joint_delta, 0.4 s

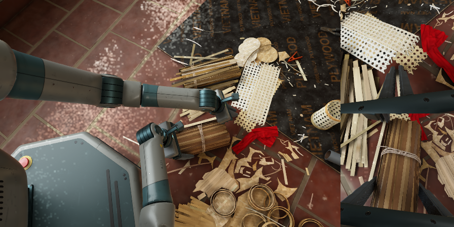R joints 36 -13 -102 62 11 -72 95, 454 209 36, 47 3 -88, 6 -100 0, 107. L joints 19 16 -22 63 10 -43 20, 692 302 21, 56 2 -83, 4 -100 0, 10. Torso joints 214. Camera 409 -15 941, 0 38 -92, 98 -20 -8

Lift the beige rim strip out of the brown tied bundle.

R500499500499501500499515 L498500501502496504502515
